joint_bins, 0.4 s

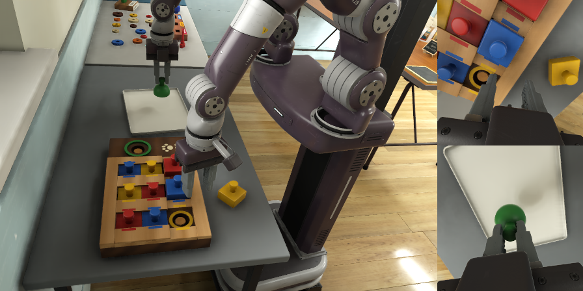R joints 9 14 32 103 -1 32 -92, 401 -248 115, -1 -1 -100, 99 -12 -1, 20. L joints 6 16 36 99 0 29 -83, 410 225 93, 0 0 -100, -98 -21 0, 40. Torso joints 639. Base. Camera 588 718 603, -32 -73 -60, -94 31 12

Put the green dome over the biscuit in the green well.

80 149 118 102 129 142 175 33 122 105 142 159 129 105 164 108 128 128 128 128
